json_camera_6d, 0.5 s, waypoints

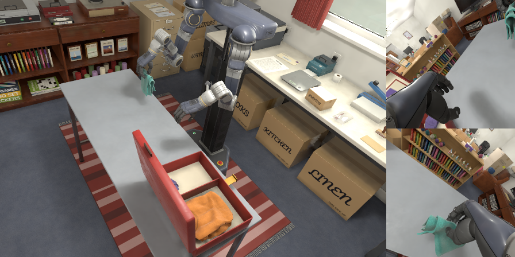R -270 -307 1590, -6 70 72, -86 32 -39, 7, tips 13 39 123, 21 60 125, 4 62 125, -13 58 122, -27 59 109. L -45 -48 1367, -27 71 65, 95 10 29, 45, tips 15 -17 124, 21 -77 125, 4 -77 125, -13 -77 122, -27 -79 109. Base. Camera 1120, 13 -72 -68
{"right": {"position": [-0.270, -0.307, 1.590], "rotation": [0.501, 0.643, -0.580, -0.863, 0.321, -0.390], "gripper": 0.007, "thumb": [0.013, 0.039, 0.123], "index": [0.021, 0.060, 0.125], "middle": [0.004, 0.062, 0.125], "ring": [-0.013, 0.058, 0.122], "little": [-0.027, 0.059, 0.109]}, "left": {"position": [-0.045, -0.048, 1.367], "rotation": [-0.136, -0.696, 0.705, 0.953, 0.102, 0.286], "gripper": 0.045, "thumb": [0.015, -0.017, 0.124], "index": [0.021, -0.077, 0.125], "middle": [0.004, -0.077, 0.125], "ring": [-0.013, -0.077, 0.122], "little": [-0.027, -0.079, 0.109]}, "base": [0.000, 0.000, 0.000]}

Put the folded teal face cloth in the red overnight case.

{"right": {"position": [-0.270, -0.307, 1.589], "rotation": [0.500, 0.643, -0.579, -0.863, 0.321, -0.390], "gripper": 0.000, "thumb": [0.017, 0.047, 0.120], "index": [0.021, 0.054, 0.123], "middle": [0.004, 0.060, 0.123], "ring": [-0.013, 0.058, 0.122], "little": [-0.027, 0.059, 0.109]}, "left": {"position": [-0.045, -0.048, 1.367], "rotation": [-0.136, -0.697, 0.704, 0.953, 0.103, 0.286], "gripper": 0.045, "thumb": [0.015, -0.017, 0.124], "index": [0.021, -0.077, 0.125], "middle": [0.004, -0.077, 0.125], "ring": [-0.013, -0.077, 0.122], "little": [-0.027, -0.079, 0.109]}, "base": [0.013, 0.157, -0.004]}
